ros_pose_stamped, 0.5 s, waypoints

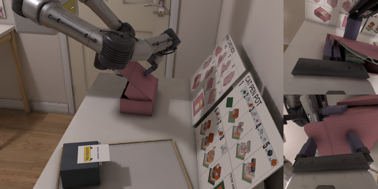R 416 -79 963, -72 2 -70, 70 -3 -72, 91. L 408 -27 907, 97 -1 -24, 1 -100 5, 2. Base. Camera 547 -1199 1473, -9 86 -51, 99 12 3
right_pose: {position: {x: 0.4161, y: -0.0786, z: 0.9631}, orientation: {x: -0.663, y: -0.640, z: 0.272, w: 0.279}}
right_gripper: {position: 0.0913}
left_pose: {position: {x: 0.4078, y: -0.0267, z: 0.9073}, orientation: {x: 0.786, y: 0.020, z: 0.618, w: 0.019}}
left_gripper: {position: 0.0023}
base: {forward: 0.0000, left: 0.0000, turn_left: 0.000}

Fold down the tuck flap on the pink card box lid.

right_pose: {position: {x: 0.4134, y: -0.0793, z: 0.9607}, orientation: {x: -0.663, y: -0.640, z: 0.272, w: 0.279}}
left_pose: {position: {x: 0.4074, y: -0.0270, z: 0.9071}, orientation: {x: 0.789, y: 0.020, z: 0.614, w: 0.019}}
left_gripper: {position: 0.0203}
base: {forward: -0.0001, left: 0.0000, turn_left: 0.000}
